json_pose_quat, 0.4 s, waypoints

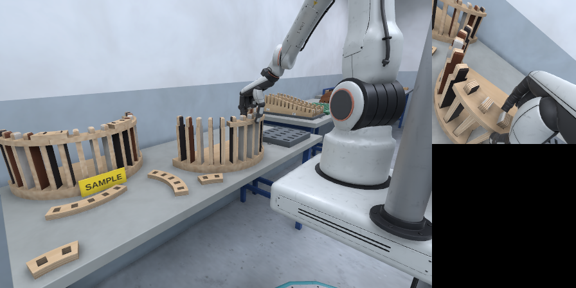R 538 -207 191, 2 0 -100, 100 1 2, 28, tips 22 32 177, 21 98 178, 9 64 89, -15 61 80, -31 60 72. Base. Camera -71 610 402, 68 -66 -31, -70 -71 -2
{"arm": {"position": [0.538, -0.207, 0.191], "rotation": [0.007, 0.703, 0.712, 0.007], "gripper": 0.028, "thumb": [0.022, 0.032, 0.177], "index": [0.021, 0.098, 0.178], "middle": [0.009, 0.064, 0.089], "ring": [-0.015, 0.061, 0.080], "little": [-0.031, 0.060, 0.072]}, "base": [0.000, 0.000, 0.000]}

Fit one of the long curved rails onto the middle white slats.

{"arm": {"position": [0.537, -0.207, 0.192], "gripper": 0.034, "thumb": [0.022, 0.027, 0.177], "index": [0.021, 0.101, 0.178], "ring": [-0.015, 0.062, 0.079]}}
